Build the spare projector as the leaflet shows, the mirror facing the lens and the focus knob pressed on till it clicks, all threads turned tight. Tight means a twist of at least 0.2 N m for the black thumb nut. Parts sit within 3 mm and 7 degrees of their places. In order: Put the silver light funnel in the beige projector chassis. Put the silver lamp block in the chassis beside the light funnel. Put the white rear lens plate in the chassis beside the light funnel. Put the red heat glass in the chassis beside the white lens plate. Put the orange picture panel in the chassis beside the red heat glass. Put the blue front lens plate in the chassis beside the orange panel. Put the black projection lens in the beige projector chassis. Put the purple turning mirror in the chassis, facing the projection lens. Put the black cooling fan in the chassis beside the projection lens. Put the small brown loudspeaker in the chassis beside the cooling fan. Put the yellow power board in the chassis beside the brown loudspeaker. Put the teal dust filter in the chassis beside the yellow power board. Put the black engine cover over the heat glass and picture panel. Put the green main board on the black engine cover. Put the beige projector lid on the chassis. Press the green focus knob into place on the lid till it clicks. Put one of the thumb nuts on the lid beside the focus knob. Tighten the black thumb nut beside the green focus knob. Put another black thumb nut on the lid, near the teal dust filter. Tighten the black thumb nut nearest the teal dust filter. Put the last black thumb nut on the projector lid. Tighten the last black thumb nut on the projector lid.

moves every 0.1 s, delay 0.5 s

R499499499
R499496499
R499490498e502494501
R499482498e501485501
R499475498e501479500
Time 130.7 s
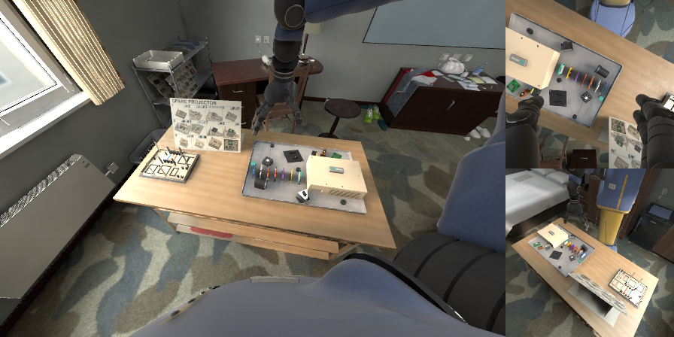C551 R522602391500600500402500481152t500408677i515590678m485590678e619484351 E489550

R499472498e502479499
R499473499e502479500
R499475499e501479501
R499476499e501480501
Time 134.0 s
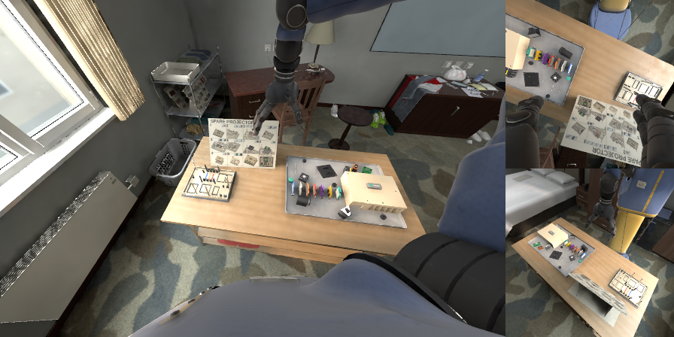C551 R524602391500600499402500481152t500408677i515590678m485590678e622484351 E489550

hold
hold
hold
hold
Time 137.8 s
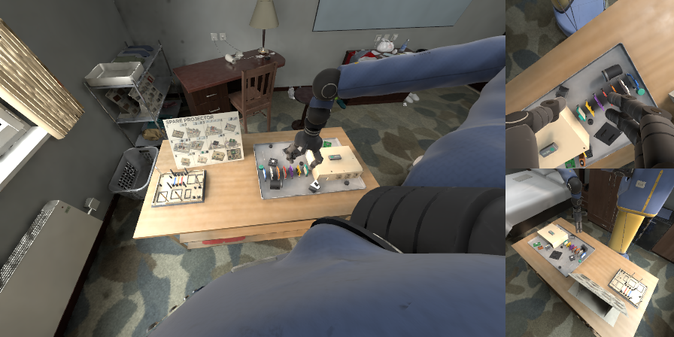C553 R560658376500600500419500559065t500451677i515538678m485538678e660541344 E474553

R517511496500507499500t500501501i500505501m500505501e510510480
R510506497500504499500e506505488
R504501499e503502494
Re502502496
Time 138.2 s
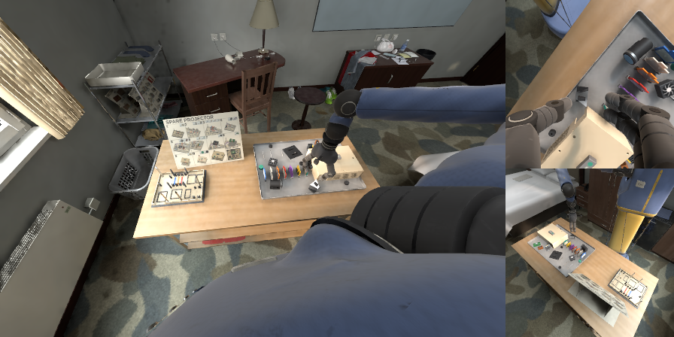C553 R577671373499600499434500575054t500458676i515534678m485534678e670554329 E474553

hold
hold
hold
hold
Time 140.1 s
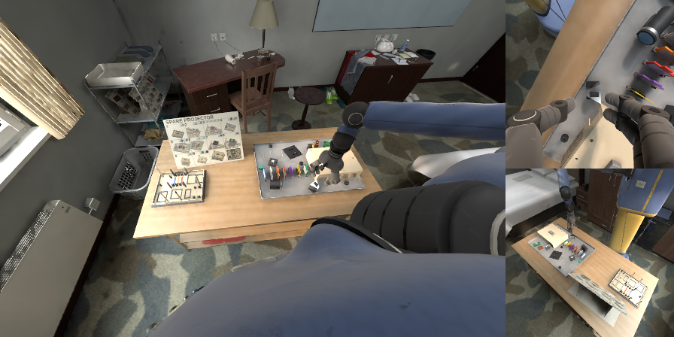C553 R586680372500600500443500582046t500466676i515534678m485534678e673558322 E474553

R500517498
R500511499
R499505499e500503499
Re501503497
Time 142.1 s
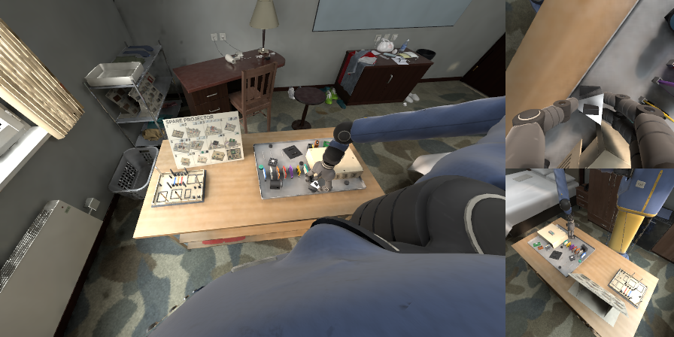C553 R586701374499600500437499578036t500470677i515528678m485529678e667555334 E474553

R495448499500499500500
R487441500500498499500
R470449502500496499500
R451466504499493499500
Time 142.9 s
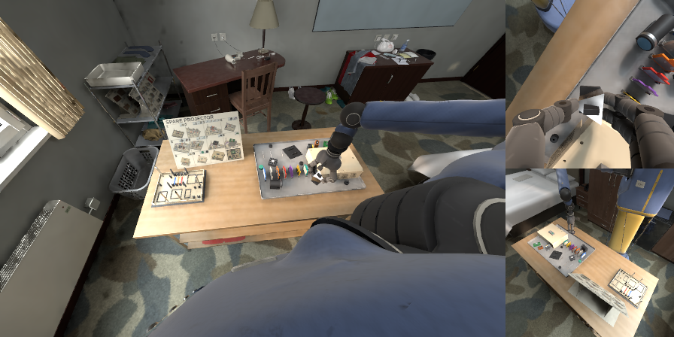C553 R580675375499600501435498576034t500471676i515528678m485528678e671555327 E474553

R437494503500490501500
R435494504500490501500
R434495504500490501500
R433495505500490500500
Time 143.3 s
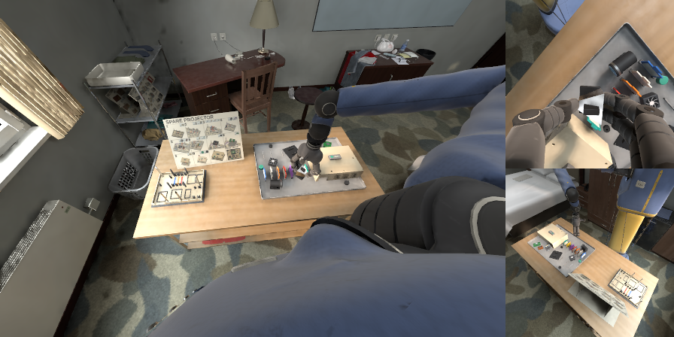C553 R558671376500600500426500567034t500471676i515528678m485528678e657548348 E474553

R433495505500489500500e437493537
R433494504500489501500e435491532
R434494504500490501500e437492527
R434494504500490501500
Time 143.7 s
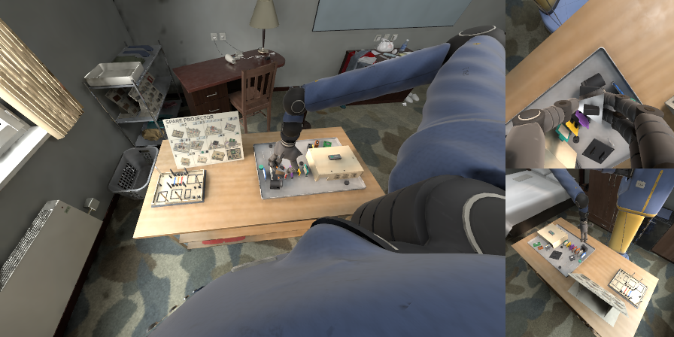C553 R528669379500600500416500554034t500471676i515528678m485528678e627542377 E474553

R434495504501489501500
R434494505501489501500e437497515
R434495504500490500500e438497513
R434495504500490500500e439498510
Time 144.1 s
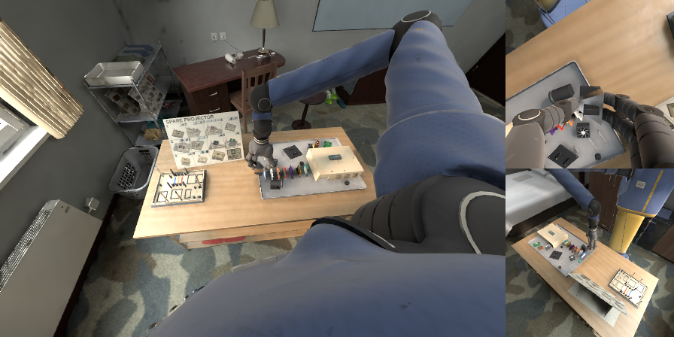C553 R501668381500600500409500541034t500471676i515528678m485528678e598538391 E474553

R434494504501490501500e439500506
R434496504501490501500e440500503
R434494504501489501500e441500500
R434493505500489501500e440499497
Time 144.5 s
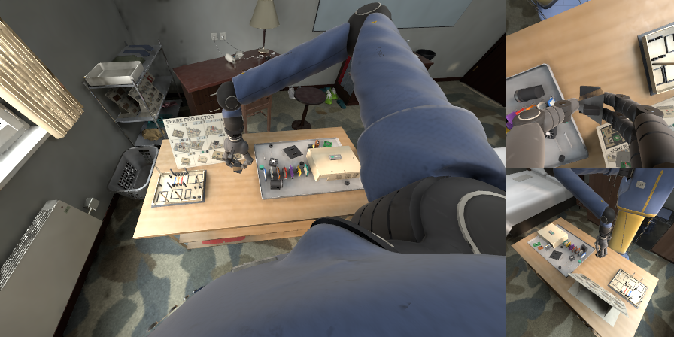C553 R474666384501600500404501527034t500471676i515528678m485528678e570536399 E474553

R434495504500490501500e442501495
R435495504501490501500e441501492
R439497504501490501500e444502490
R445499504501491501500e450502489
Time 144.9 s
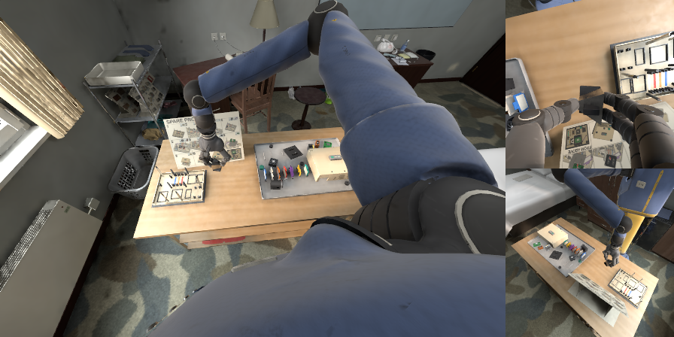C553 R447665387500600500401500512034t500471676i515528678m485528678e544535400 E474553

R457505502501493501500e459507490
R473514501501496501500
R487519500
R496517500
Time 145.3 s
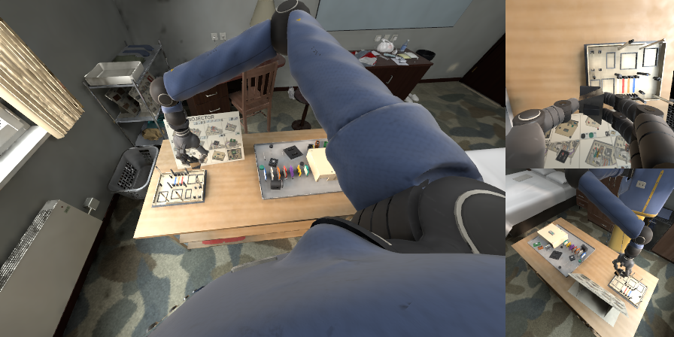C553 R420664389500600500400500497034t500471676i515528678m485528678e519535397 E474553

R499509499
R500503498
hold
hold
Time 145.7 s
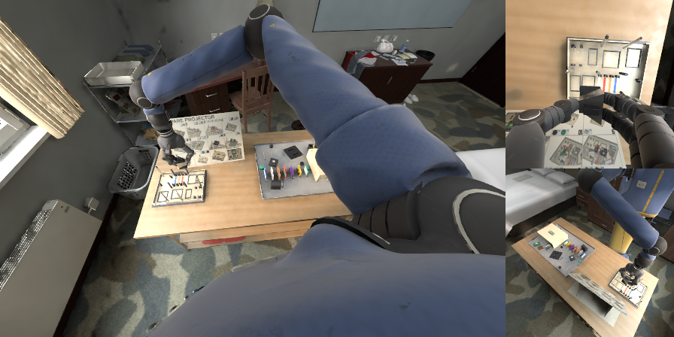C553 R408668391500600500400500490034t500471676i515528678m485528678e508537395 E474553

hold
hold
hold
hold
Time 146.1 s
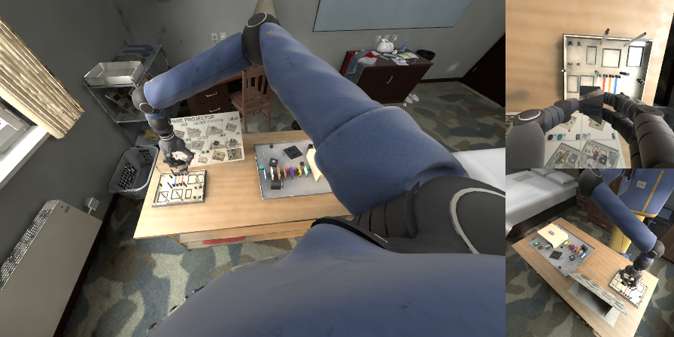C553 R407672391499600500400499490034t500471676i515528678m485528678e506541394 E474553

hold
hold
R500499498
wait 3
R501504499
R502511498
R503523498
R503531498500499501500
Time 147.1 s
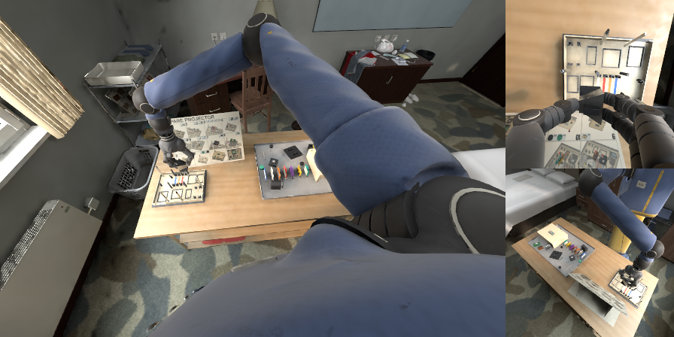C553 R407672390499600500400499490034t500471676i515528678m485528678e507541395 E474553

R503537498e498525501
R504537497500500501500e498525500
R503531497e500522499
R503525497500500501500e501521500
R501515499e501513499
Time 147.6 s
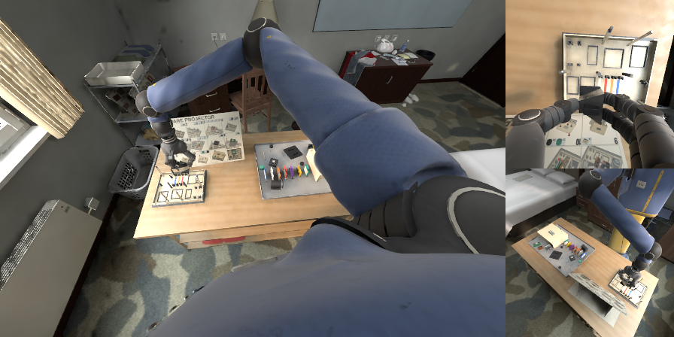C553 R408679390499600500400499490034t500471676i515528678m485528678e507547395 E474553

R502510498e500510500
R500502500e499504500
Re500505499
hold
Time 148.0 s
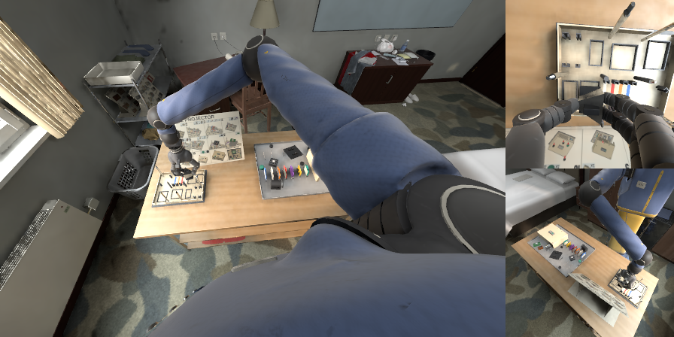C553 R410692390499600500401499490034t500471676i515528678m485528678e506554395 E474553

hold
R500501497
hold
hold
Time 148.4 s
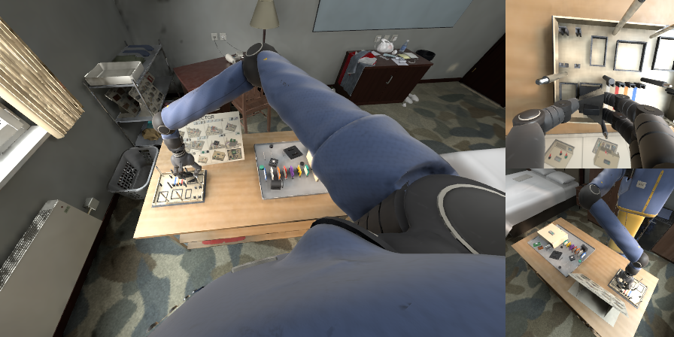C553 R410696389498600500401498490034t500471676i515528678m485528678e506556395 E474553

hold
R498502499500501501500
R498505499
R499506499
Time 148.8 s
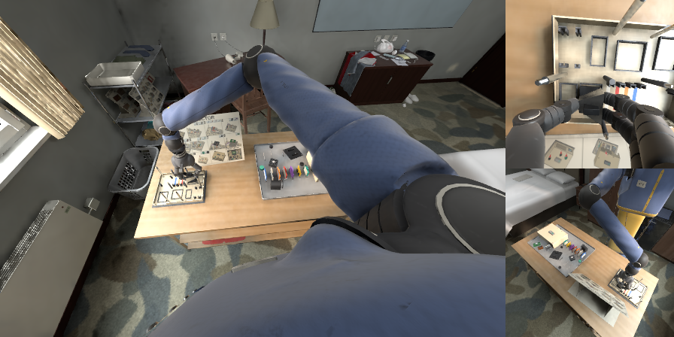C553 R410698390498600500401498490034t500471676i515528678m485528678e506558395 E474553

R499505498
R499503498
hold
hold
hold
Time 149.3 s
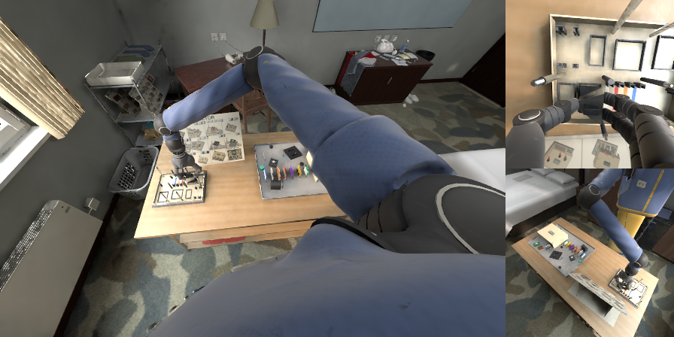C553 R410699390497600499400497491034t500471676i515528678m485528678e506559395 E474553

hold
Rt500507498i500494498m500494498
Rt500501500i500499500m500499500
Rt500499500i500502500m500502500
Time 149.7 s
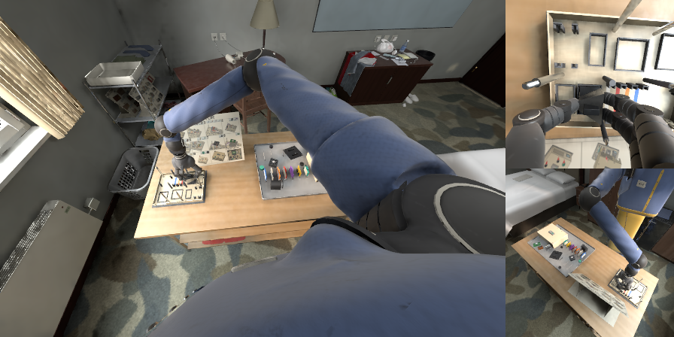C553 R410701390497600499400497491034t500471676i515528678m485528678e506561394 E474553

Rt500498500i500503500m500503500
R500499499t500497500i500504500m500504500
hold
Rt500498500
hold
R500495499t500499500i500501500m500501500
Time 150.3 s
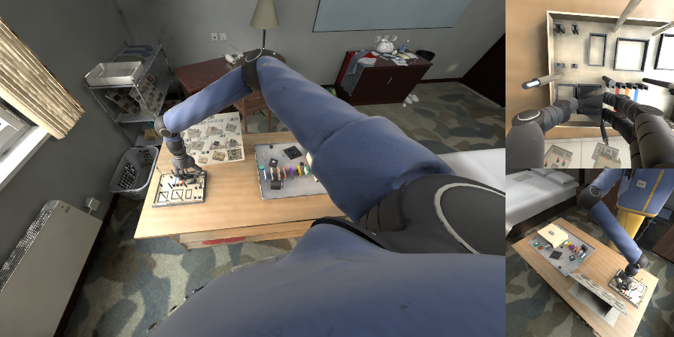C553 R410701389497600499400497491038t500469677i515529678m485530678e506561394 E474553

R500489499
R500477499t500499500
R500465498e502479503
R507458501500497500500
R520460506500491499500
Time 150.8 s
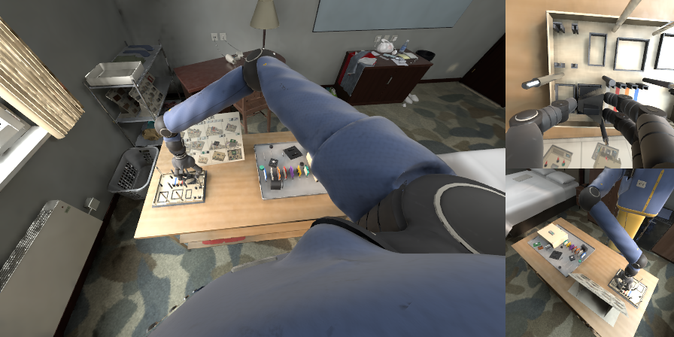C553 R410701390497600499400497491044t500466677i515532678m485533678e506561394 E474553

R537470512500483499500
R551485516500476499500e542478509
R560495519500473500500e548479508
R563498520500471500500
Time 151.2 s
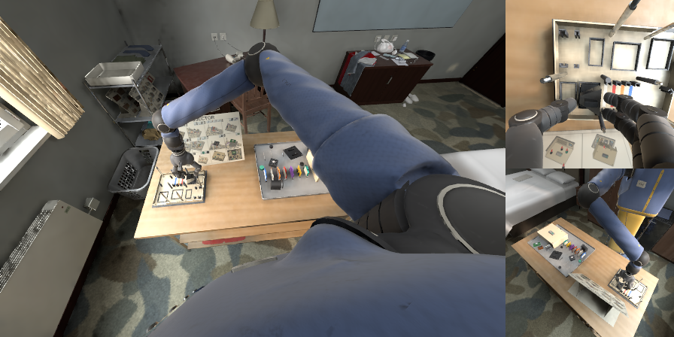C553 R410690389497600500401497490045t500465677i515533678m485533678e510551396 E474553

R564499519501470499500
R565498519501470499500e551484502
R565498520501471499500e551484500
R564498520500471499500e551486498
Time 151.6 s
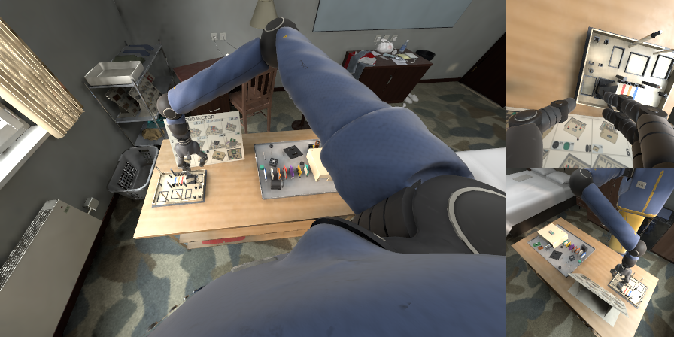C553 R427680395497600500407497464046t500465677i515533678m485533678e527540399 E474553

R564499520500470499500e550487496
R565499520500470499500e550488494
R565498521501470499500e551487492
R564498520501470499500e548490491
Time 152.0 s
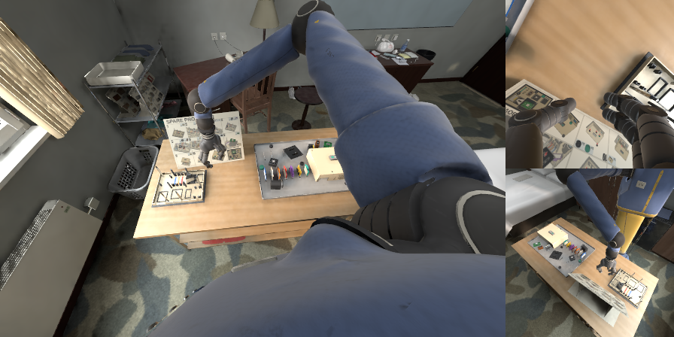C553 R453680403497600500430498428046t500465677i515533678m485533678e549532400 E474553

R564498519501470499500e546490489
R564497520501470499500e545489487
R564498519500471499500e544491486
R562498519500471499500e550504485
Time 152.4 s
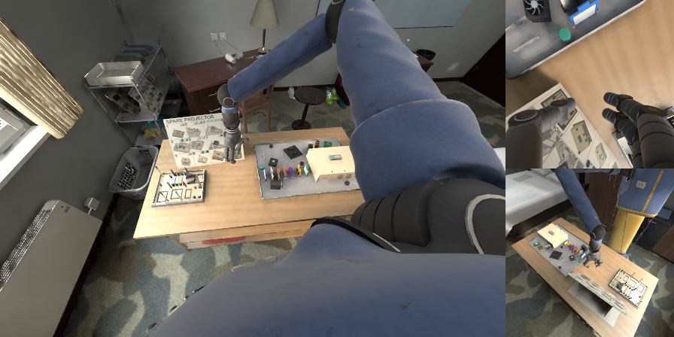C553 R480680412498600499466499406046t500465677i515533678m485533678e570527397 E474553

R562498520501471499500e561524482
R564499519501471499500e567538478
R565499520501471499500e564541475
R565499520500470499500e558540473
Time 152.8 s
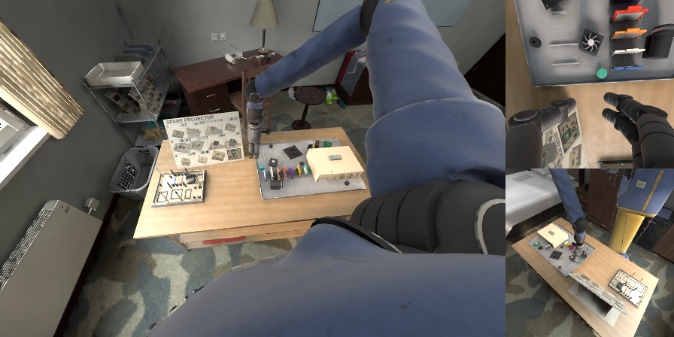C553 R504680420498600500504500400046t500465677i515533678m485533678e585523393 E474553

R564498520500470499500e550537473
R564498519501470499500e540524475
R564498520501470499500e533517477
R563498519501470499500
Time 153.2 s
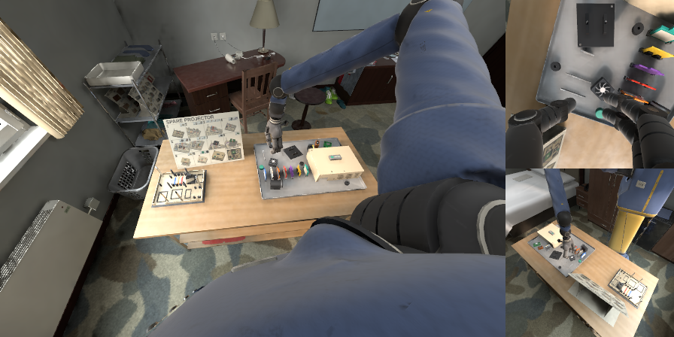C553 R534679429498600500549500413046t500465677i515533678m485533678e616534382 E474553

R561498519501472499500
R555497518501474500500
R546500514500478499500
R535504510501483499500
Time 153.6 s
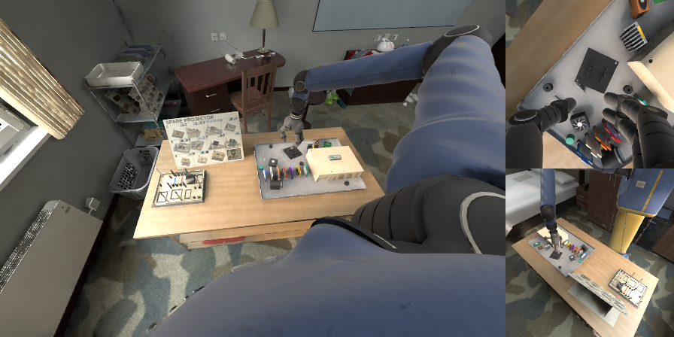C553 R560680438499600499581501442046t500465677i515533678m485533678e634545371 E474553

R523507506501489499500
R512509502e500510501
R502506500
hold
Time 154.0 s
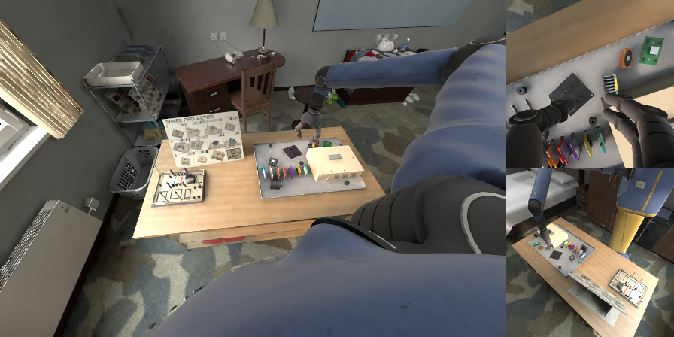C553 R585679446499600499597501477046t500465677i515533678m485533678e642546365 E474553

R499499499
hold
hold
hold
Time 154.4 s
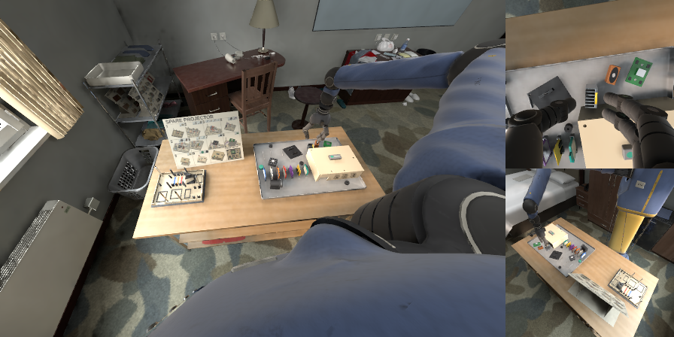C553 R593683448499600499600501490046t500465677i515533678m485533678e643548364 E474553

hold
hold
R499497499
hold
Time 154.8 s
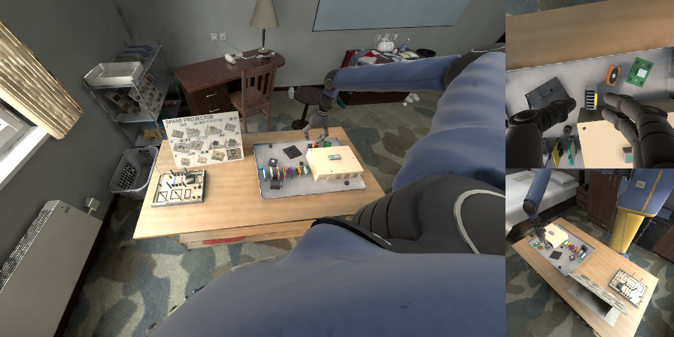C553 R594684448500600500600500490046t500465677i515533678m485533678e643549364 E474553

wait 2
R499503497500499500500t500502500i500498500m500498500
R499509495500498500500t500506499i500495499m500495499
R500518492500498500500t500503499i500498499m500498499
R501523490501498500500t500501500i500499500m500499500
R501522492501498500500t500498501i500501501m500501501
R500518495i500501501
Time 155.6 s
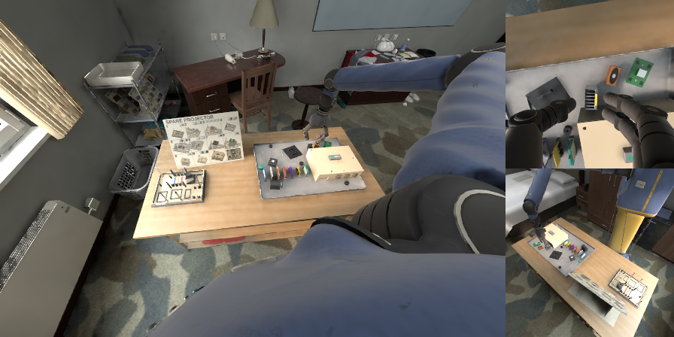C553 R593683449500600500600500490046t500465677i515533678m485533678e642549364 E474553

R499512498
R500508498500500500500
hold
R499499499
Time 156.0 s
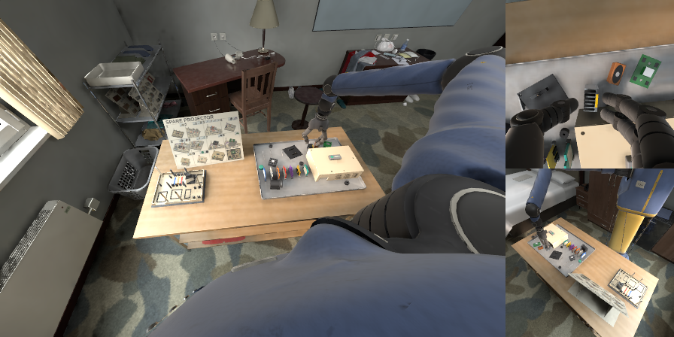C553 R594692446500600500600500493040t500468676i515531678m485531678e642552364 E474553

R499498499
hold
hold
Rt500506500i500494500m500494500
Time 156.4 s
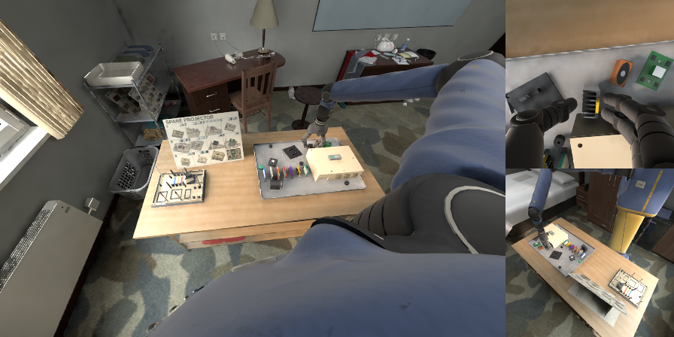C553 R594697445500600500600500494042t500467677i515531678m485531678e641553365 E474553

hold
Rt500506500m500494500
Rt500506500i500494500m500494500
Rt500506500i500494500m500494500
Rt500506500i500494500m500498500
Rt500504498i500497498m500496498
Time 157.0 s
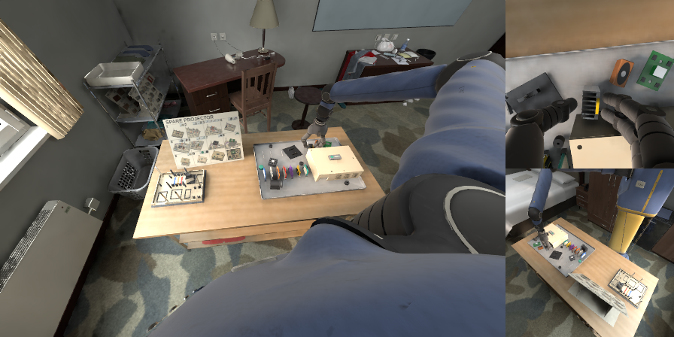C553 R594697446500600500600500494037t500469677i515529678m485529679e641553365 E474553

Rt500509496i500493497m500492497
Rt500514494i500489495m500487495
Rt500515494i500488496
R500494498
